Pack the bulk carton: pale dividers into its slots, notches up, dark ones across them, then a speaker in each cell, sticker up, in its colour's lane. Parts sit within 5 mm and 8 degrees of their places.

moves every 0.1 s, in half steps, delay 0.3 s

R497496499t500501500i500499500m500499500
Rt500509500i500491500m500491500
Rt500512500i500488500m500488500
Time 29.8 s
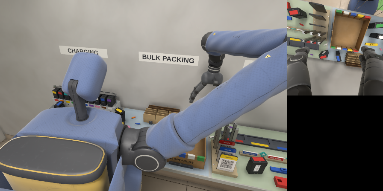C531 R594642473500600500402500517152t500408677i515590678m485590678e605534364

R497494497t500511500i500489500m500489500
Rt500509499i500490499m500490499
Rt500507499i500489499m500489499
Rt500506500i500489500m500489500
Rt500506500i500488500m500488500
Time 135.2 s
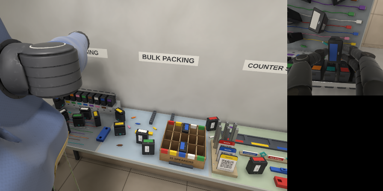C531 R335686565500600501403500523037t500469676i515529678m485529678e414566501

R617474449e630476502
R619490449
R619496449498502498500
R617500449
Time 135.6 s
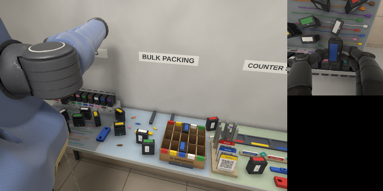C531 R359672555500600501403499523037t500469676i515529678m485529678e449549505

R617500447e618496477
R617500447e615492472
R617500447e614494466
R617500449e611496460
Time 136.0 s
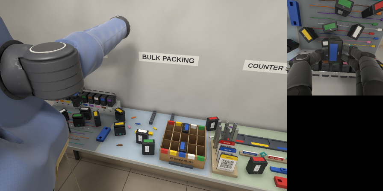C531 R385672544500600501403500524037t500469676i515529678m485529678e477547501

R617500449e610498454
R617498449e611498448
R615498449e608498443
R613498450500502500500e605494437
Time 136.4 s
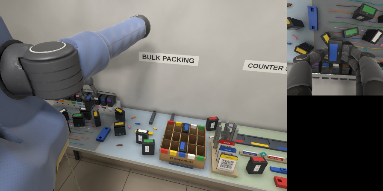C531 R411673533500600500403500524037t500469676i515529678m485529678e502546492

R615500449e602498431
R615498451e599496426
R617502447e596502420
R617498449e593500415
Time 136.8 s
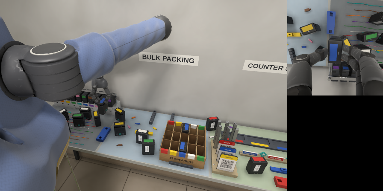C531 R437673522499600501403499525037t500469676i515529678m485529678e526544478

R615496451e586498412
R615502449e583504406
R615498449500502498500e580502401
R613498450e572506400
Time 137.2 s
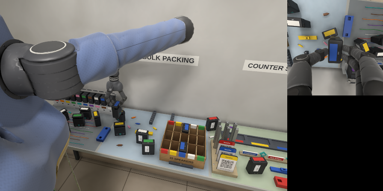C531 R463674511499600500403499525037t500469676i515529678m485529678e547544459

R615498451e569504395
R615498449e562506392
R613498450e559514386
R613498450
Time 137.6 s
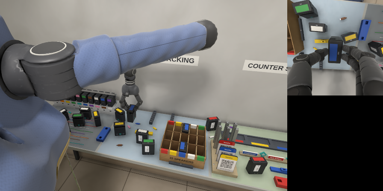C531 R489674500499600500403499526037t500469676i515529678m485529678e564544436

R615498449
R617498449500502498500
R615498451
R615498451
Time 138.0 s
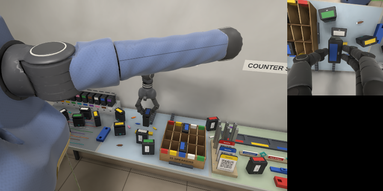C531 R515675489499600500403499526037t500469676i515529678m485529678e576547410

R615498450
R615498449
R613498452
R606498455
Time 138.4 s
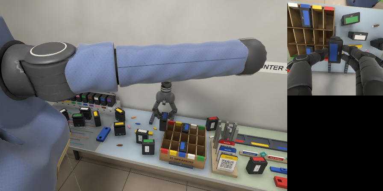C531 R538675479499600500404499526037t500469676i515529678m485529678e581549392

R581498464
R554496474
R526496487
hold
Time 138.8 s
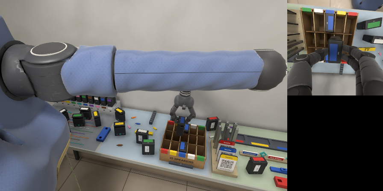C531 R562676469499600500404499527037t500469676i515529678m485529678e583552372

hold
hold
hold
hold
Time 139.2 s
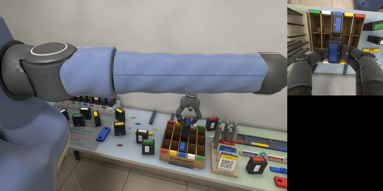C531 R567676467499600500404500527037t500469676i515529678m485529678e583552367

hold
R496494499
hold
R496494499
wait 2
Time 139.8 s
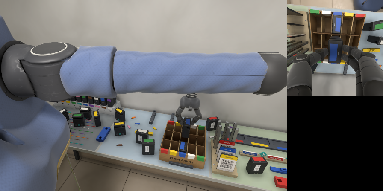C531 R567676467500600500404500527037t500469676i515529678m485529678e583552367

R496516499500502498500
R494538499
R494546501
R496546499
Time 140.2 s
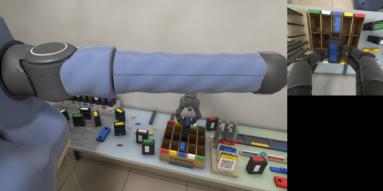C531 R567676467500600500404500527037t500469676i515529678m485529678e583552367

R500552498
R499562496e500502535
R497564496e499502539
R498558498e496506535
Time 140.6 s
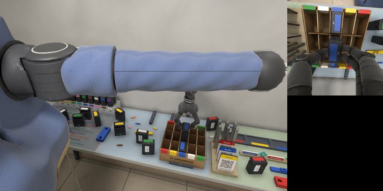C531 R567690467501600499404501527037t500469676i515529678m485529678e583553373

R497540496
R497524496
R498508498
hold
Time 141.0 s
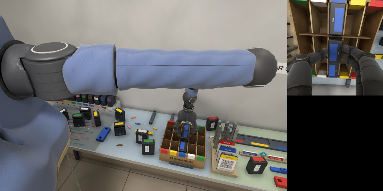C531 R567703467501600499404501527037t500469676i515529678m485529678e582554380

hold
hold
R496496499t500509498i500492498m500493498
Rt500503499i500497499m500498499
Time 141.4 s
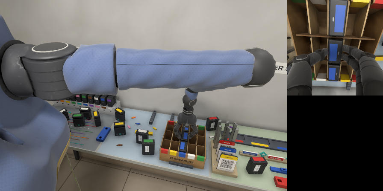C531 R567705467501600499404501527037t500469676i515529678m485529678e582554381

Rt500499500i500501500m500501500
Rt500498500i500502500m500502500
Rt500497500i500503500m500503500
Rt500496500i500504500m500504500
Rt500496500i500505500m500505500
